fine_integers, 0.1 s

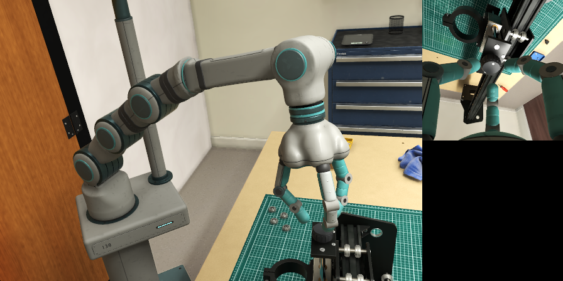R 684 339 374, 25 -4 -97, 72 67 16, 45, tips 0 -33 178, 28 16 177, -28 16 177. Camera 1172 -14 858, -84 28 -46, 38 91 -14
68353,33853,37423,11785,26459,987,4486,0,-3313,17755,2752,1594,17678,-2753,1585,17679

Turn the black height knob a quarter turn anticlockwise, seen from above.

68593,33846,36682,11932,26626,397,5399,0,-3678,17903,3192,1872,17872,-3193,1863,17874
